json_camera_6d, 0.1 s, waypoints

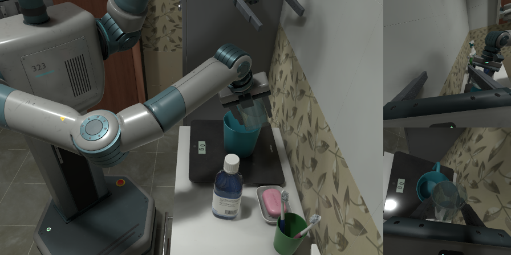R 189 -34 938, 37 46 81, 93 -26 -27, 76. L 251 -313 896, 43 80 -42, -90 38 -19, 128. Camera 786, 1 -75 -66
{"right": {"position": [0.189, -0.034, 0.938], "rotation": [-0.087, -0.851, 0.518, 0.926, -0.261, -0.272], "gripper": 0.076}, "left": {"position": [0.251, -0.313, 0.896], "rotation": [-0.009, -0.466, -0.885, -0.904, 0.382, -0.193], "gripper": 0.128}}

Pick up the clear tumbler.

{"right": {"position": [0.191, -0.031, 0.933], "rotation": [-0.098, -0.798, 0.595, 0.911, -0.312, -0.269], "gripper": 0.062}, "left": {"position": [0.250, -0.313, 0.896], "rotation": [-0.010, -0.466, -0.885, -0.904, 0.383, -0.192], "gripper": 0.128}}
